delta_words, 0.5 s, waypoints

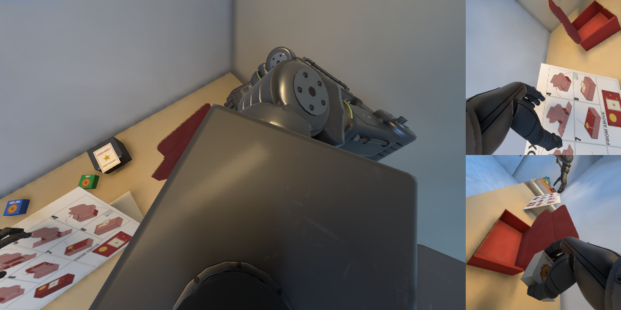R 23 469 349, -13 99 10, -90 -7 -43, 53, tips 13 8 105, 18 73 105, 4 73 105, -10 73 103, -23 69 92. L -504 425 -73, -24 97 4, -17 0 -99, 67, tips 13 1 104, 18 -79 105, 3 -79 105, -11 -80 102, -23 -79 90. Base. Head -66 68. Camera 1488, 0 93 37, 100 0 0

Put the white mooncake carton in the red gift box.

R left 40 down 149 near 118 tipnear 1 ccw 24 close 15t500522497i500489499m499492499r500497500l500500500 L left 1 open 1t500500500i500500500m500500500r500500500l500500500 B500500500 E500500
